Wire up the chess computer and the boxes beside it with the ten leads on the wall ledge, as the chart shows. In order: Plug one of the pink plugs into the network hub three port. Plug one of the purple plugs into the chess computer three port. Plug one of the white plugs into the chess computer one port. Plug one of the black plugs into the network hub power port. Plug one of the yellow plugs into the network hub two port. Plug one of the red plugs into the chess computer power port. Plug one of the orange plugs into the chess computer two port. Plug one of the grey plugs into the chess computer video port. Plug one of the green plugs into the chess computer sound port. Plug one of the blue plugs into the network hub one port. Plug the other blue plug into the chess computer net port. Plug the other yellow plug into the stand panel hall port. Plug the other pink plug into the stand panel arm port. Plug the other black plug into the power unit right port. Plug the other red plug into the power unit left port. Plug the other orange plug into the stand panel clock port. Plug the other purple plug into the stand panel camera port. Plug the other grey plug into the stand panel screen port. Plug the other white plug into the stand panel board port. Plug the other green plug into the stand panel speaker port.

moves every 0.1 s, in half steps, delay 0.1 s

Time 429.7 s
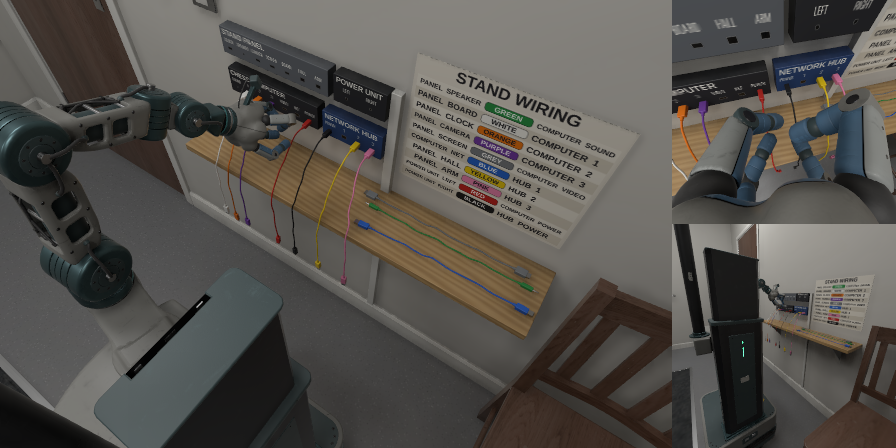C553 R474677453562561550511557418023t500486657i521500625m500528658r472500658e394608369

R602496423500520500500
R602496423498520501500
R604496421498520501500
R601496421500522500500
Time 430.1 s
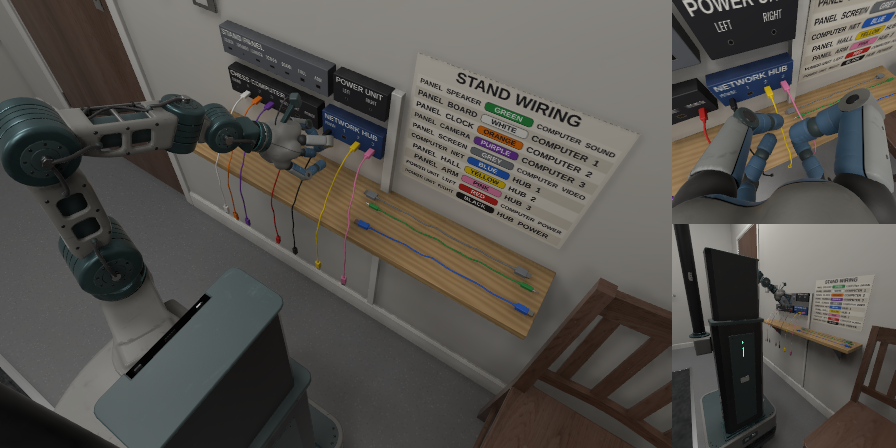C553 R499676433569561538496556417023t500486657i521500625m500528658r472500658e401607371

R602498423500522500500
R604502428500524500500
R608510436500530500500
R610518442500536500500
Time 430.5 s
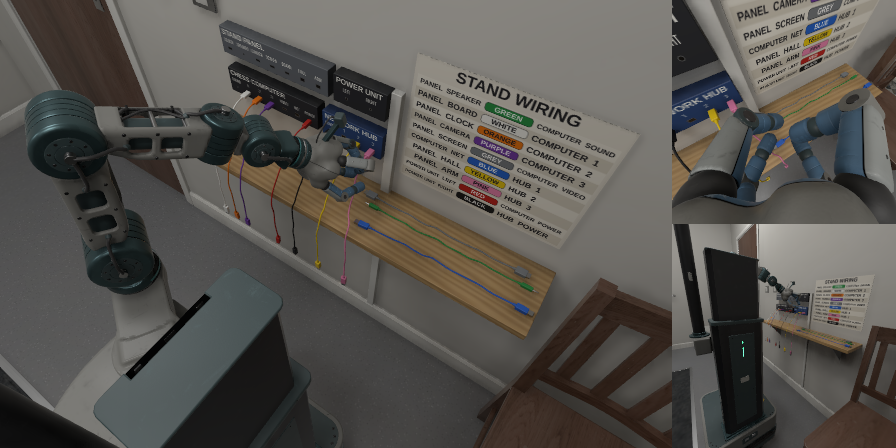C553 R522676417574562526482556419023t500486657i521500625m500528658r472500658e414608376

R612526450499540498500
R615532456499544498500
R614534459500546497500e608546551
R616534461500548497500
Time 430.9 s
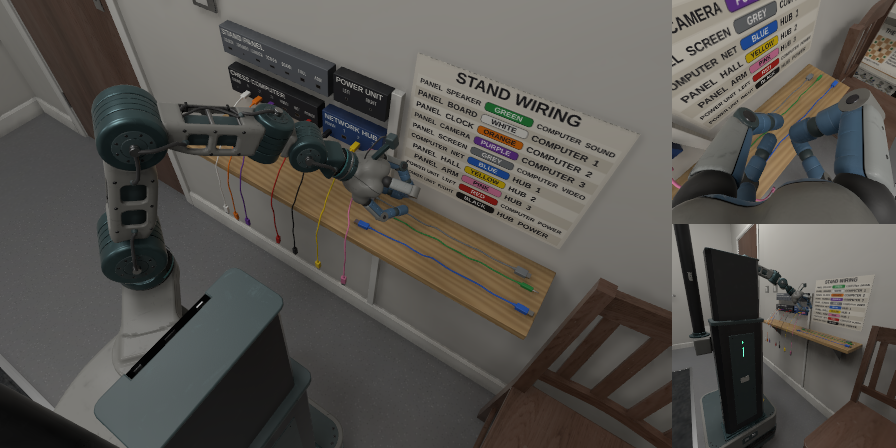C553 R546682405578562502458555428023t500486657i521500625m500528658r472500658e436614385

R613536460499548498500
R614538462499544498500
R606542468500538497500
R594546479500530497500
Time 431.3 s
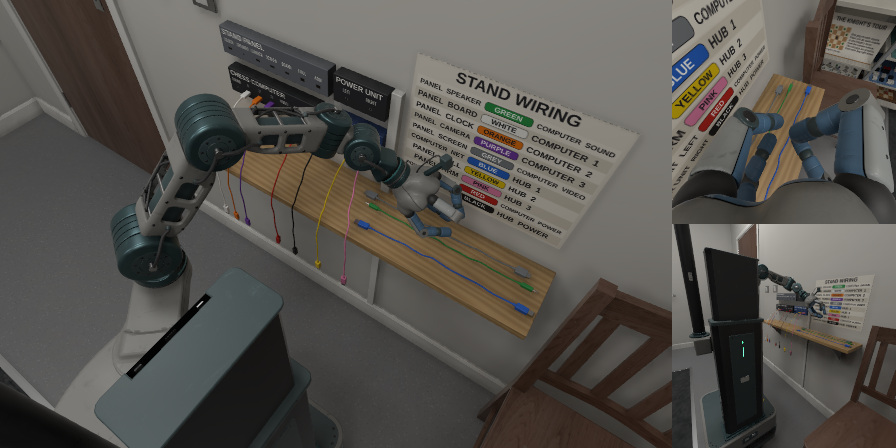C553 R571690395575562476437555446023t500486657i521500625m500528658r472500658e461628394

R582556492500516497500
R571564501
R560568507499498498500
R556570514499494498500
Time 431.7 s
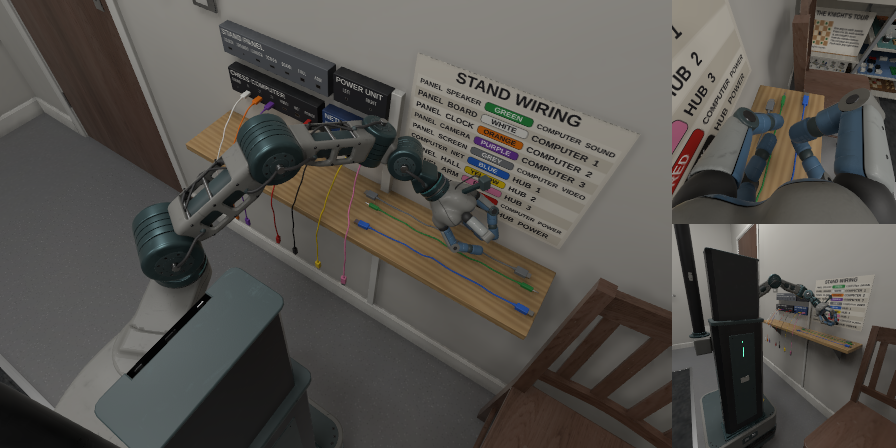C553 R588703392572562468431555453023t500486657i521500625m500528658r472500658e479642397

R548566514502492499500
R540556511502492499500
R530538508
R519524507
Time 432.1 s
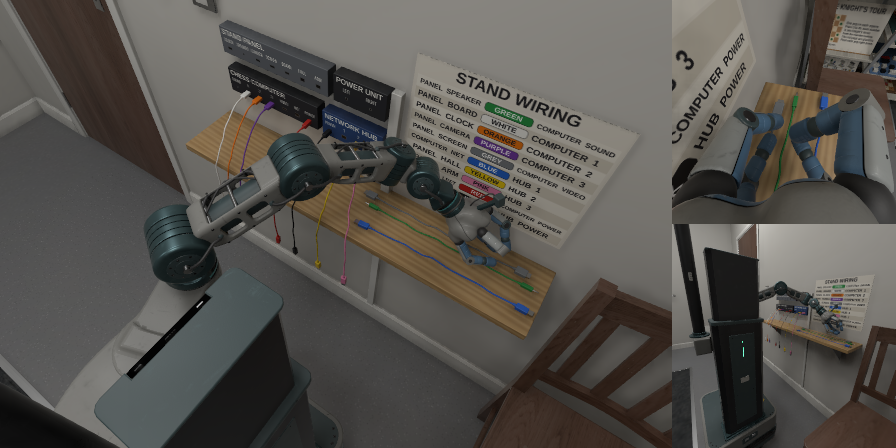C553 R598716394573562471433555450023t500486657i521500625m500528658r472500658e488651397

R508512506
R501504502500498500500
hold
hold
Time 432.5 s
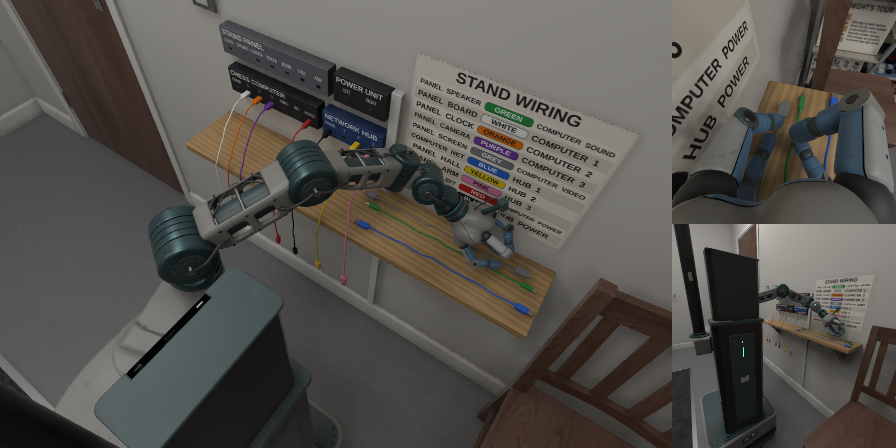C553 R599718395573562472434555449023t500486657i521500625m500528658r472500658e489652397

hold
hold
R509500498
R520502493500500497500
R538506486
